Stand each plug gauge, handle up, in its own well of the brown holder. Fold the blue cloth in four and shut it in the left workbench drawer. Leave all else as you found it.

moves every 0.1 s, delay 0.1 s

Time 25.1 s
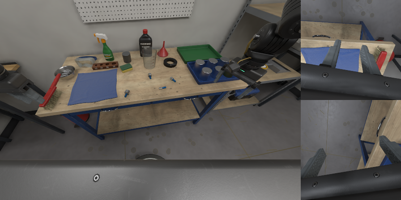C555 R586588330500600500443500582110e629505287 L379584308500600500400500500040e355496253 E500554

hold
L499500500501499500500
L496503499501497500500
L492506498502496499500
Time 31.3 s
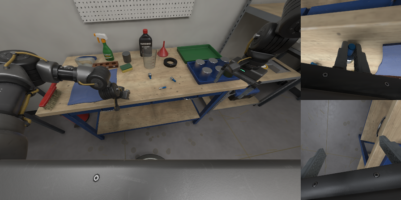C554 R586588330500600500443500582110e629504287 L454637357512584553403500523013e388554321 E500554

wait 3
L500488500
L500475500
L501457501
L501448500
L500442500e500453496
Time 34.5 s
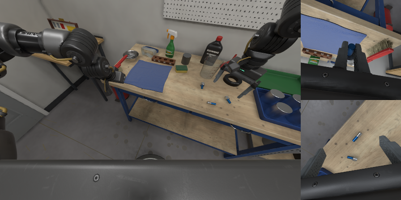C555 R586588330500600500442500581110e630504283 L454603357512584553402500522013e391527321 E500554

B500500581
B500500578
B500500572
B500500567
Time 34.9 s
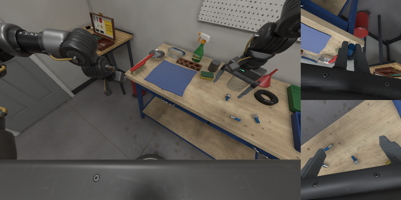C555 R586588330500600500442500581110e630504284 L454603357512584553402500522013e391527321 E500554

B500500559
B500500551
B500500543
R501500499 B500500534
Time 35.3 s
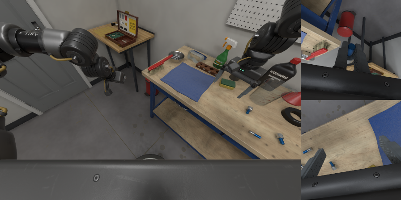C555 R586588330500600500442500581110e629504286 L454603357512584553402500522013e390527319 E500554

L502499500 B500500524
R502500499 B500500514
R502500499500501500500 L503499500 B501500505
R502500499 B508500501
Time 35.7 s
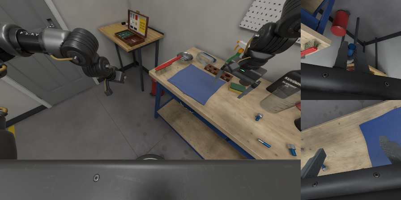C554 R586588330500600500442500582110e629504288 L454603357512584553402500522013e388527318 E500554

B519500499
B532500499
L499502505500501500500 B542500499
B552500500
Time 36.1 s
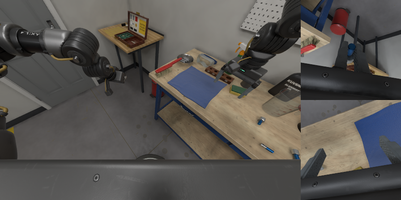C554 R586588330500600501443500582110e628504287 L454603358512584553402500522013e388527317 E500554

B559500499
B564500499
B568500499
B570500500
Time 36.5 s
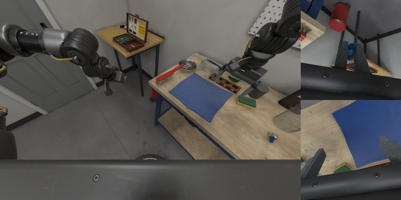C554 R586588330500600500443500582110e628504288 L454603357512584553403500523013e388527318 E500554

B570500499
B566500500
L500499498 B563500500
B556500500
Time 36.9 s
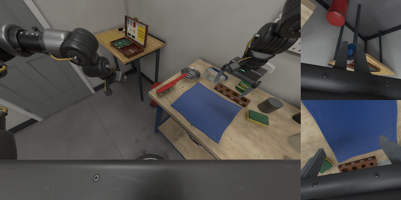C555 R586588330500600500443500582110e629504283 L454603357512584553403500523013e388527314 E500554

B547500499
B537500499
B526500500
B514500500
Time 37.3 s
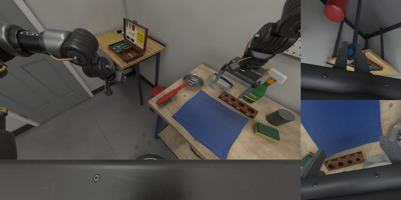C555 R586588330500600500443501582110e628504285 L454603357512584553403500523013e388527315 E500554

B505500498
B500500490
B499500479
R501500499 B499500467
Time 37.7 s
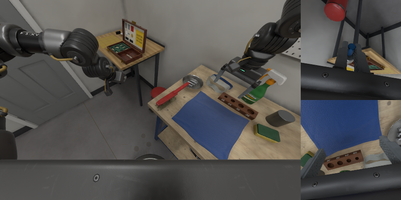C554 R586588330501600500443500582110e628504289 L454603357513584553403500523013e388527317 E500554

R502501500 B500500457
R503501500 L503499501 B500500448
L502499500 B500500438
B500500431
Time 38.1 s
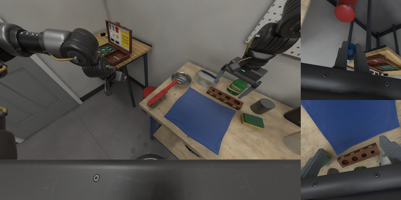C555 R587588329500600500443500582110e627504290 L455603357513584553403500523013e386527315 E500554

R501499498 B500500425
B500500421
L501499500 B500500418
R500500499 B500500417
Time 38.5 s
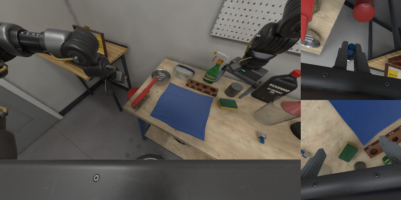C555 R587588329500600500443500582110e627504291 L455603357512584553403500523013e386527315 E500554

B500500416
B500500418
B500500420
B500500426
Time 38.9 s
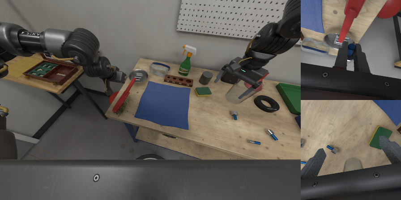C555 R587588329500600500443500582110e629504287 L455603357512584553403500523013e388527318 E500554

B500500432
B500500440
L498499499 B500500448
R499499500 B500500458
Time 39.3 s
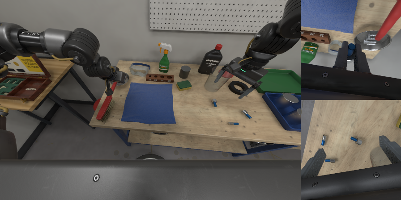C555 R587588329500600500443500582110e627504289 L455603357512584553403500523013e387527316 E500554

B500500470
R498499501 B500500481
L498500500
R498500501
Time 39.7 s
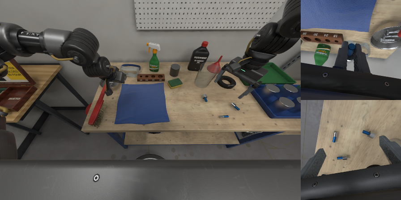C554 R586588330500600500443500582110e628504288 L455603357512584553403500523013e388527318 E500554

L498500499
L499499499
hold
hold
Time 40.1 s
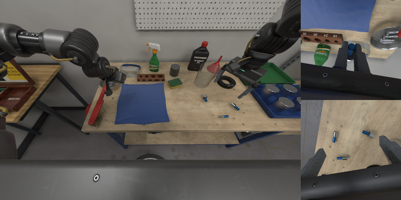C555 R586588330500600500443500582110e629504287 L454603357512584553403500523013e388527318 E500554

hold
hold
L506500507501505504500
L513501516501512510500
L521502526502521518500
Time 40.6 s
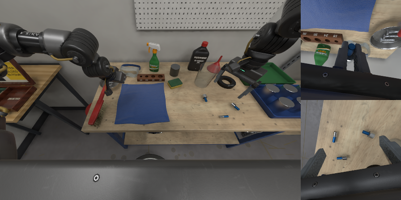C554 R586588330500600500443500582110e629504288 L455603358512584553403499524013e389527318 E500554

L526503532503529524500
L530503535504534528500
L531503534505535529500e552493514
L532503531505535529500
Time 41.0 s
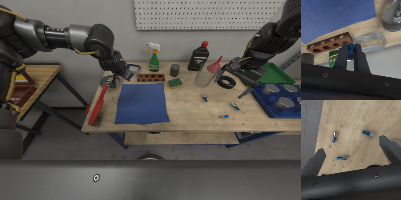C555 R586588330500600500443500582110e628504287 L463605369506585552420473554013e402527324 E500554

L533503528505535529500
L534503525504535529500
L535504523505535530500
L534504518505535530500
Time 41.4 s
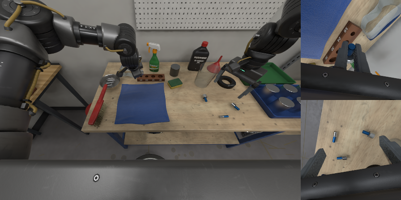C554 R586588330500600500443500582110e628504287 L476606380499584555468448579013e423525328 E500554

L535505514505536529500e552495497
L535504510504536529500e550496495
L536505507504536529500e549498493
L536505503504535529500e543503493
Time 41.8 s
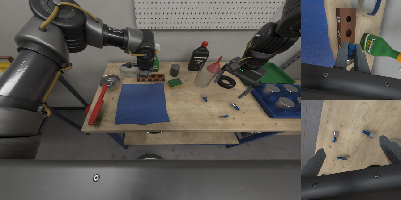C555 R586588330500600500443500582110e628504287 L489609386494579561527442577013e442524327 E500554

L535507501504535529500e536511495
L534508498504535529500e526519498
L532509497504535529500e520524500
L530510497504535529500e516524500
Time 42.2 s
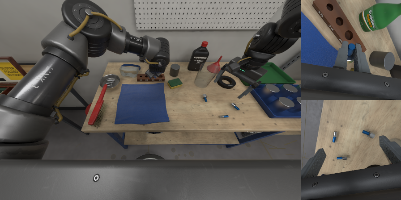C554 R586588330500600500443500582110e628504287 L502611387494574567577460551013e456528326 E500554

L527512498504534528500e513523500
L520513500503529523500e508519501
L514512503503522518500e503517501
L506507504502512510500e499513502
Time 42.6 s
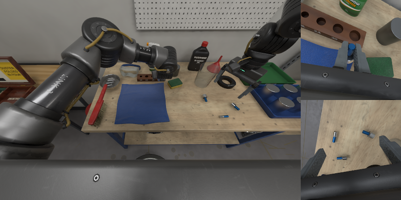C554 R586588330500600500443500582110e628504287 L513616387499569572599491510013e462537326 E500554

Le499506501
hold
hold
hold
